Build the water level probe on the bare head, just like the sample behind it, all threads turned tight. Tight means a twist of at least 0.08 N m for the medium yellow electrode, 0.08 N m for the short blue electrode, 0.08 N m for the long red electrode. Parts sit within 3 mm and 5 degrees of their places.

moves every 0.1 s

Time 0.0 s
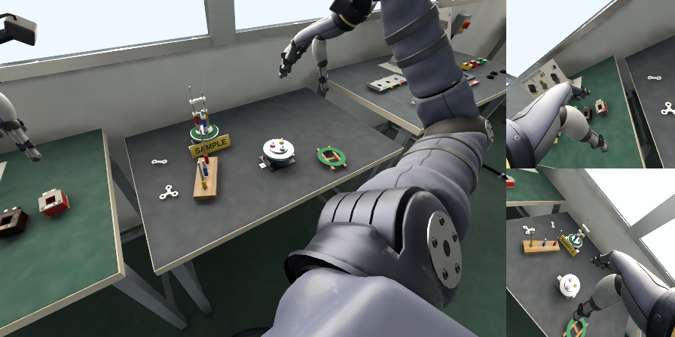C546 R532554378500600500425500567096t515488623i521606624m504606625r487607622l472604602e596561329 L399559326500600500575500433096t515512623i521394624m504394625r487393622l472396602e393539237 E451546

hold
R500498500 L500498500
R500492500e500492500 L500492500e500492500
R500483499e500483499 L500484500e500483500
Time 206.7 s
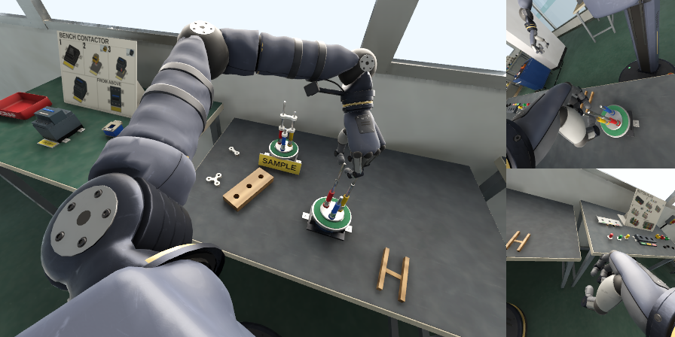C547 R624590203483597520576500565011t517528606i518566608m506543574r490540566l479539559e567504128 L556594337499600500472500596007t518469606i518437608m506457569r490459559l478460554e479535356 E550547

L499500501501448499500m500500506l501502505e452491500
L499500502500449499500m500499504r500500504l501501504
L499499501500450499500m500499502r500499503l501501504e464484494
L499499500500457499500r500500502
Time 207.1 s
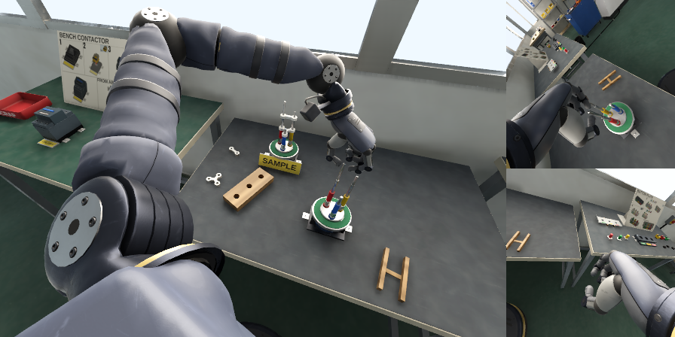C547 R625590203484597520576500565011t517528606i518566608m506543574r490540566l479539559e567504128 L556594338499600500413499550006t518468606i518437608m506457573r490459565l479461559e461530355 E550547

L499499500500464499500m500500501r500500502e484478491
L499500500500467500500r500501501
L499500500500469500500
L499500500500471500500e504475489
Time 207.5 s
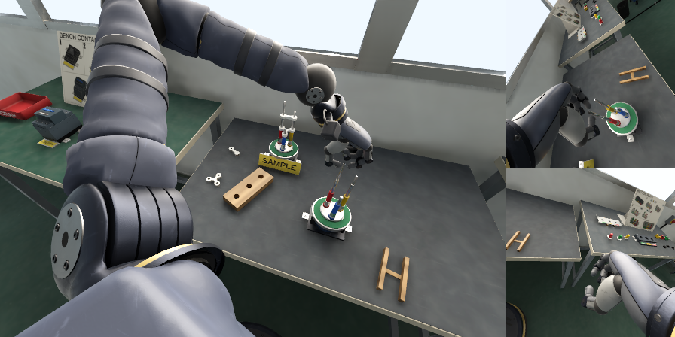C547 R624590203483597520576500565011t517528606i518566608m506543574r490540566l479539559e567504128 L555594338500600500400500503006t518468606i518437608m506457574r490460566l479461559e457519351 E550547

L499500500500472500500e504488495
L499500500500470500500e504503502
L500500500500465500500e508514508
L500500501501460500500e516519510
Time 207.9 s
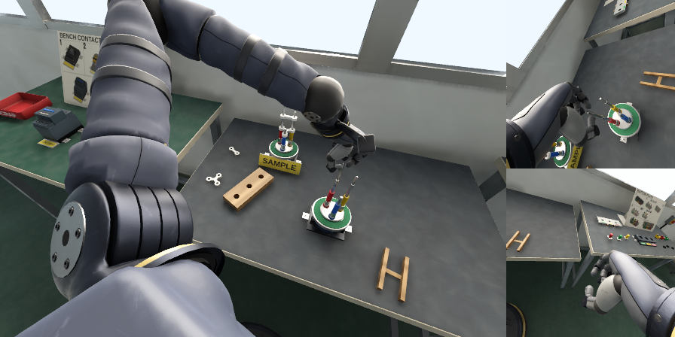C547 R624590203484597520576500565011t517528606i518566608m506543574r490540566l479539559e567504128 L555594338500600500411500455006t518468606i518437608m506457574r490460566l479461559e459519351 E550547

L499500501501456500500e526515508
L499500500500451500500
L500500498500448500500
L500500498500448501500e554486490
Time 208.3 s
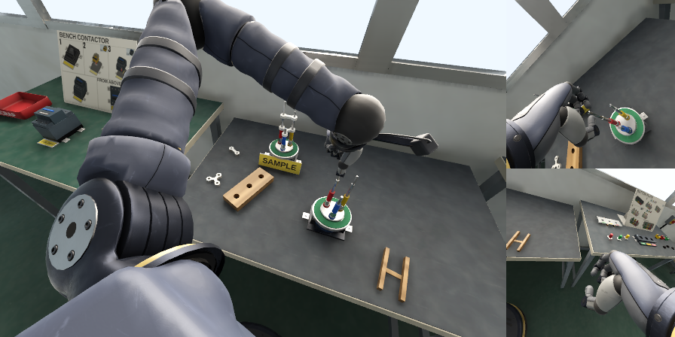C547 R624590203484597520576500565011t517528606i518566608m506543574r490540566l479539559e567504128 L555594338501600500465500406006t518468606i518437608m506457574r490460566l479461559e475520352 E550547

L499500498500448501500
L499500498500447501500e548493485
L499501498499447501500e543493483
L499500498499448501500
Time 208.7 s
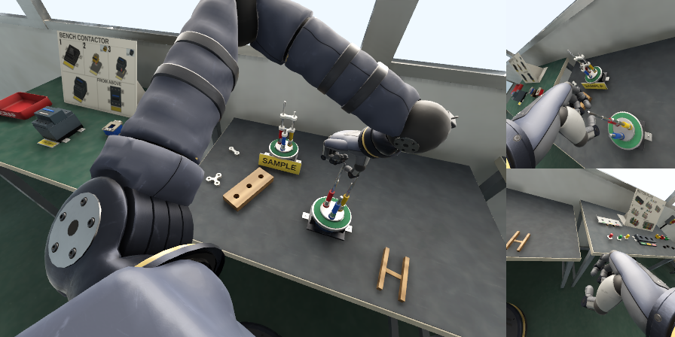C547 R624590203484597520576500565011t517528606i518566608m506543574r490540566l479539559e567504128 L554594338501600500543500410006t518468606i518437608m506457574r490460566l479461559e495517346 E550547

L500500498500448501500e530504489
L500501498499448501500e527498486
L501500499499460501500e518494487
L501499499500481500500
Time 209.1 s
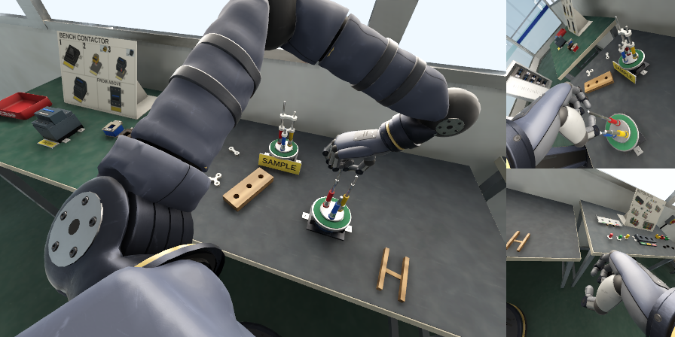C547 R624590203483597519576500565011t517528606i518566608m506543574r490540566l479539559e567503128 L554594337500600500589500455006t518468606i518437608m506457574r490460566l479461559e506516340 E550547

hold
hold
hold
Lt500495500i501505500
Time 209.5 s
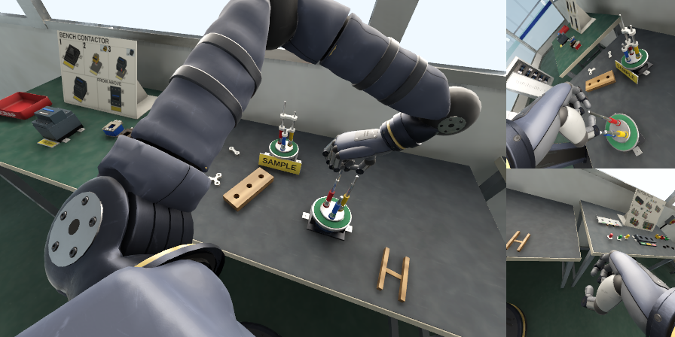C547 R624590203483597520576500565011t517528606i518566608m506543574r490540566l479539559e567504128 L554594337500600500590500456006t518468606i518437608m506457574r490460566l479461559e506516340 E550547

hold
Li500505500
Li500505500
Li500505500
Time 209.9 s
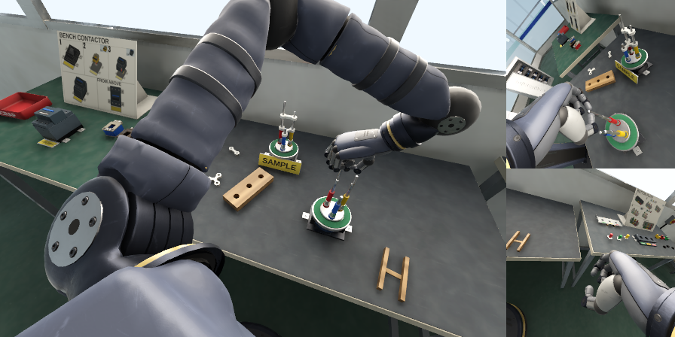C547 R624590203483597520576500565011t517528606i518566608m506543574r490540566l479539559e567504128 L554594337500600500590500456000t518464606i519444608m506457574r490460566l479461559e506516340 E550547

Lt500503500i501505500
Lt500502500i500501500
Lt500495497i501506496m500500499r500500499l500500499
Lt501488493i502511492m500500497r500500497l501500497
Lt502484491i503514490
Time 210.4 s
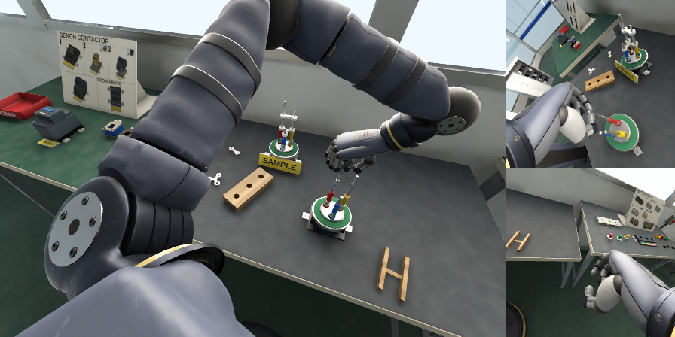C547 R624590203483597520576500565011t517528606i518566608m506543574r490540566l479539559e567504128 L554594337500600500590500456000t517463605i519446607m506457573r490460565l479461558e506516340 E550547

L500500501500512500500t502486492m500500497r500500497l501499497
L500500502500534500500t502485492i502515490m500500497r500500497l501500497
L500500502500549500500m500500497e481489504
L500500502500553500500t502487493i503514491m500500497r500500497l500500498
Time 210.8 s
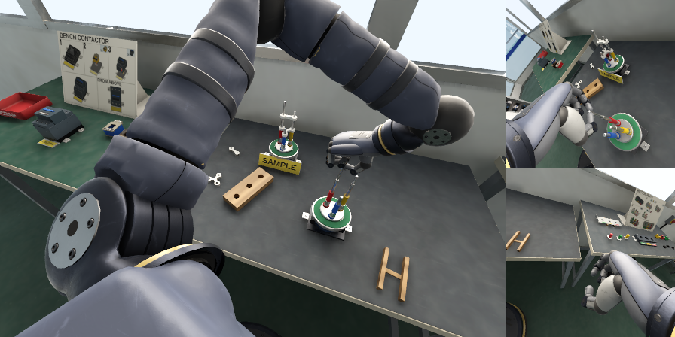C547 R624590203483597520576500565011t517528606i518566608m506543574r490540566l479539559e567504128 L554594337500600500562500422000t517462605i519446608m506457569r490460561l479461555e502514341 E550547

L501500503500553500500t502486491i503516489m500500497r500499497l500500498
L501500502500553499500m500500497e460497513
L501500502500554499500m500500497r500499498l500499498
L502500502500554500500m500500497r500499498e447520521
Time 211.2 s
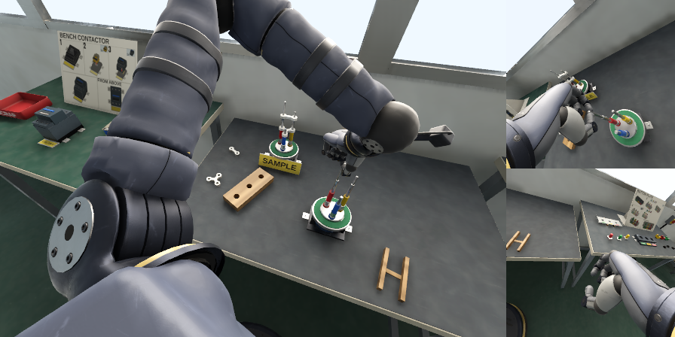C547 R624590203483597520576500565011t517528606i518566608m506543574r490540566l479539559e567504128 L554594338500600500484500401000t517462605i519447608m507456565r490459558l479461553e485513347 E550547

L502500501500553500500
L502500501500553500500
L502500500500550500500m500498499r500499499l500499499e454517506
L502500500500544500500
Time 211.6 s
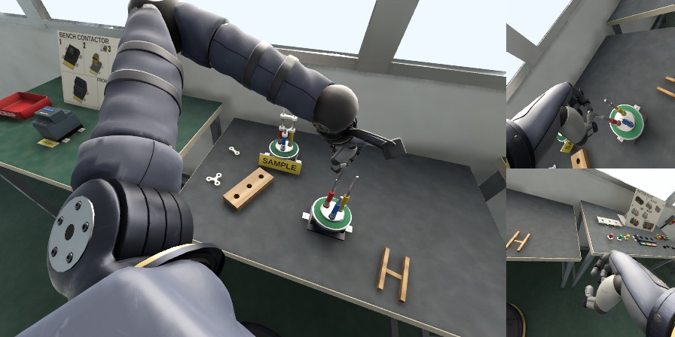C547 R624590203483597520576500565011t517528606i518566608m506543574r490540566l479539559e567504128 L555594338500600500418500442000t517463605i519447608m507456563r490459557l478459551e462523353 E550547

L501500500500540500500
L501500499499538500500
L501500499500536500500
L501500499500535500500e496524506
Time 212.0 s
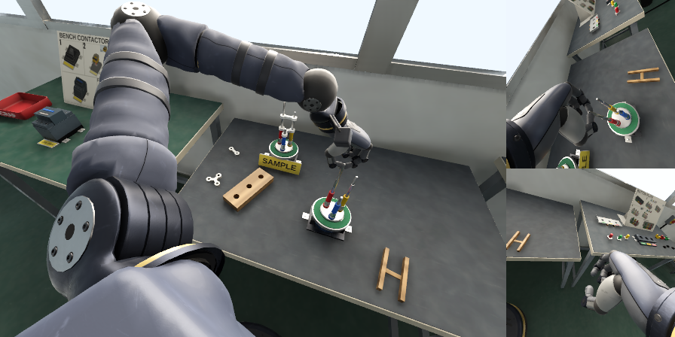C547 R624590203483597520576500565011t517528606i518566608m506543574r490540566l479539559e567504128 L555594338500600500400500497000t517463605i519447608m507455562r490458556l478459551e454528353 E550547

L501500499500536500500e502533508
L501500499500538500500e508533508
L501500499500540500500e516530507
L500500499500546500500
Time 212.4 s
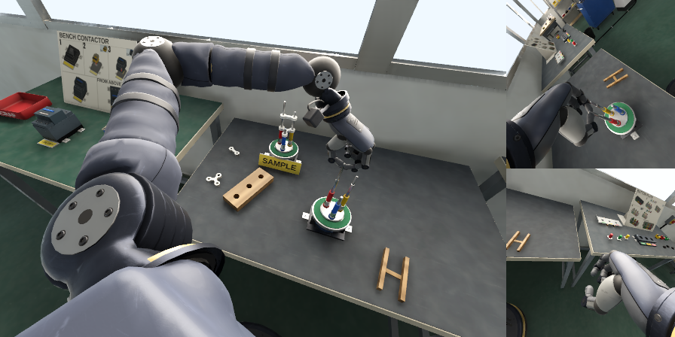C547 R624590203483597520576500565011t517528606i518566608m506543574r490540566l479539559e567504128 L556594338500600500414500552000t518463605i519447608m507455562r490458556l478459551e458542357 E550547

L500500498500552500500
L500500498500554500500
L499500499501554500500t502487492i503514490r499499499l500499500
L499500499501554500500t502485491i503515489e549499495
